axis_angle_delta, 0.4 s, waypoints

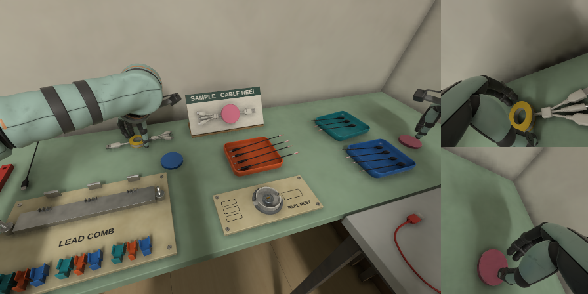R 683 -591 41, -1 -1 -100, 72 -69 0, 22, tips 13 22 105, 18 56 105, 4 56 105. L 716 171 14, 0 0 -100, -67 -74 0, 56, tips 12 -5 104, 18 -73 105, 3 -74 105. Base. Camera 287 -9 368, 74 -7 -67, -7 -100 3

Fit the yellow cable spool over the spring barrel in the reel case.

right position: 0.1 0.0 0.0; thumb: 0.0 0.0 0.0; index: 0.0 0.0 0.0; middle: 0.0 0.0 0.0
left position: 0.0 0.0 0.0; gripper: 3.9; thumb: 0.0 -0.9 0.0; index: 0.0 0.9 0.0; middle: 0.0 0.9 0.0
base: 0.0 0.0 0.0
